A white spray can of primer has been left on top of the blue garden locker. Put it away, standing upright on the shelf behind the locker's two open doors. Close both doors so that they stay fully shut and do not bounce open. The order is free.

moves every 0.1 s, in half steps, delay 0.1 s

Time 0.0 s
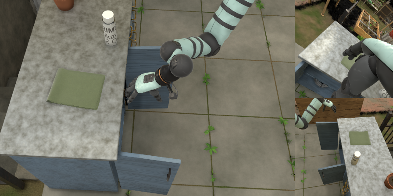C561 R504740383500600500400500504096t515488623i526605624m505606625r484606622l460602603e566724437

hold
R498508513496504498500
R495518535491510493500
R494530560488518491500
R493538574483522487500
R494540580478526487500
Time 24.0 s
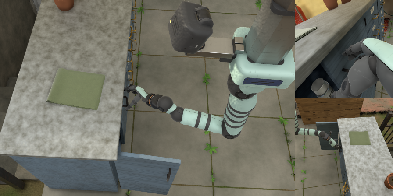C561 R483829431420559488485500599096t515489623i526604625m505604626r484604622l461600604e605807382

R533494497
R512496497
hold
hold
hold
B497502500
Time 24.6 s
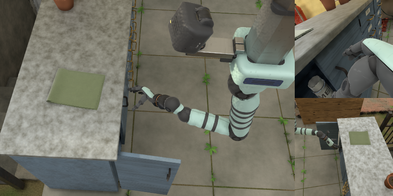C561 R489828430420559488484500599096t515489623i526604625m505604626r484604622l461600604e612806379

B490508500
B481516500
B472524500
R503502498 B464530500
B457535500
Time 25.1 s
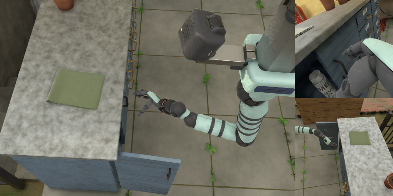C561 R498828422420559487484500599096t515489623i526604625m505604626r484604622l461600604e619806372

B453538500
B452540501
B452540501
B454538500
B458535500
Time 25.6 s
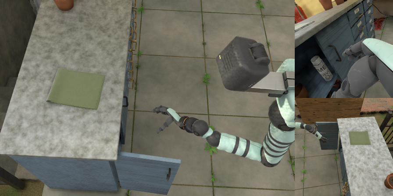C561 R522828398420559487484500599096t515489623i526604625m505604626r484604622l461600604e643806350

B464530500
B472524500
B481516500
B490508500
hold
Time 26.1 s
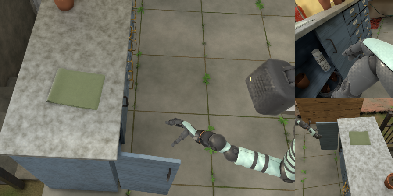C561 R538828383420559487484500599096t515489623i526604625m505604626r484604622l461600604e660806333

hold
hold
hold
hold
R516490479501494497500
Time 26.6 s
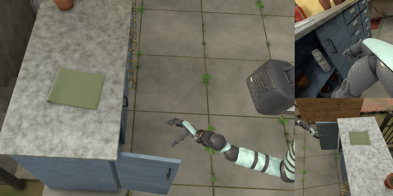C561 R537828384420559487484500599096t515489623i526604625m505604626r484604622l461600604e660806333

R532480456501488495500
R546474436501484490500
R548470425503480489500
R537474422502480492500
R524482423500482493500
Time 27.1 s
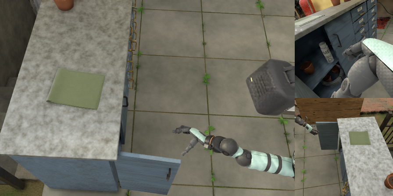C561 R548822368427565478471499596096t515489623i526604625m505604626r484604622l461600604e672802333

R508488428501484495500
R496492430502486499500
R486498434500490500500
R470504438500492500500
R453508449500494500500
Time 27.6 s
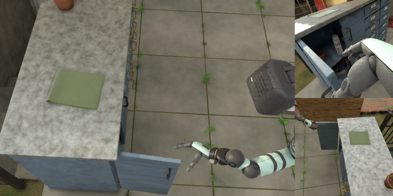C561 R548820349432567470459500591096t515489623i526604625m505604626r484604622l461600604e672802350

R439510476498498501500
R436514506498502501500
R451512539498506501500
R473508560499508503500
R496504575499508503500
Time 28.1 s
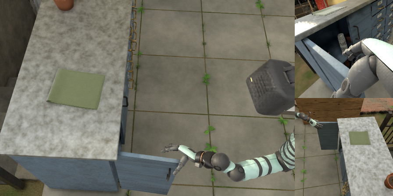C561 R533823349431566470460500592096t515489623i526604625m505604626r484604622l461600604e658806344

R509504581500508500500
R510502587500510500500t499501500
R505502595499512503500
R498500602499512503500t499501500
R491500603499512503500
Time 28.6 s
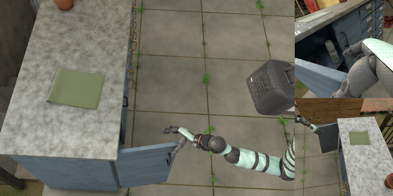C561 R534824373428565476469500595096t515490623i526604625m505604626r484604622l461600604e659806335

R480500603499512503500
R473502600499514503500
R465502598501514502500
R456502594501514502500
R446502590499516503500
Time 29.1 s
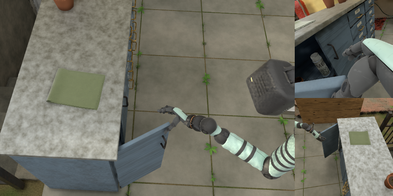C561 R527824401424563485480500598096t515490623i526604625m505604626r484604622l461600604e643808337

R441504584499516503500t501500500
R432506578501516502500
R426506572501516502500
R420508561501516502500
R417508552501516502500
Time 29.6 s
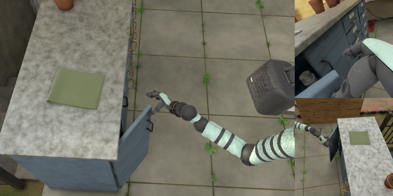C561 R506826425421561497496500600096t515489623i526604625m505604626r484604622l461600604e617804353

R418510542501514502500
R422510533501514502500
R430510523501512502500
R436510514501510502500
R446510511500510500500
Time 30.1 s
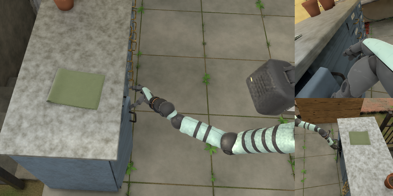C561 R487828433420559506507500600096t515489623i526604625m505604626r484604622l461600604e599796360

R451508508500508500500
R459506506500506500500
R469504502500504500500
R484502500
R500502500500500500500
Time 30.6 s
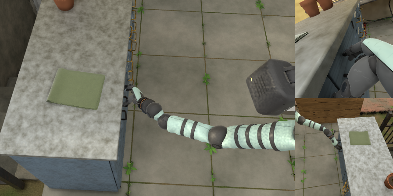C561 R475830435420559510513500599096t514489623i526604625m505604626r484604622l461600604e584786363

R526498496500492500500t501501501
R555492495500482500500
R586490493501474497500
R594484490501468497500
R595482488501466497500
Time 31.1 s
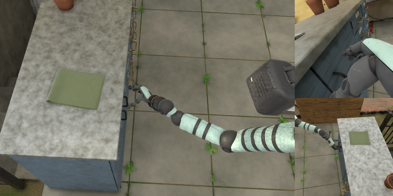C561 R489828433420560498498500600096t515490624i526604625m505604626r484604622l461600604e598795362

R592484490499466498500
R574488491499472498500
R553492494499482498500
R523494496500490500500
R506500499
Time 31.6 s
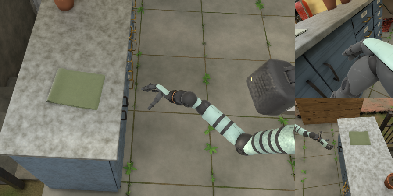C561 R509825430424562480475500597096t515490624i526604625m505604626r484604622l461600604e617803361

hold
hold
hold
hold
hold
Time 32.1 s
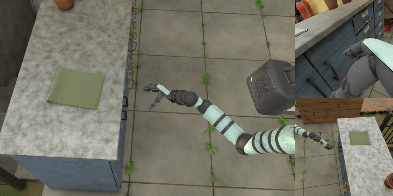C561 R509825430424562479474500596096t515490624i526604625m505604626r484604622l461600604e618803361

hold
hold
hold
hold
hold
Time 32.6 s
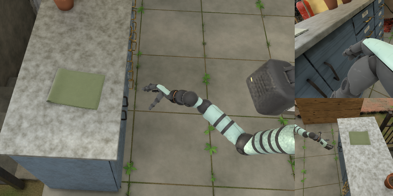C561 R509825430424562479474500596096t515490624i526604625m505604626r484604622l461600604e618803361

done
